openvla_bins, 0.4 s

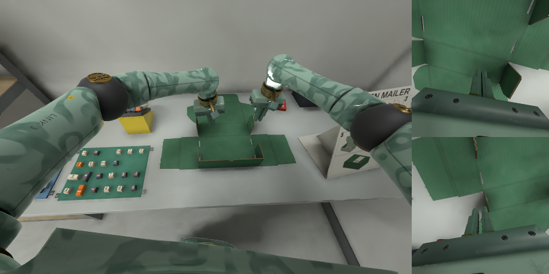R 215 -80 650, -8 62 78, -100 0 -9, 8. L 26 -60 669, 13 57 81, -99 11 8, 1. Base. Head 6 54. Camera 560, 0 -59 -81

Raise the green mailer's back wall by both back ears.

118 136 109 98 141 117 94 93 115 102 91 114 141 84 128 128 128 128 128
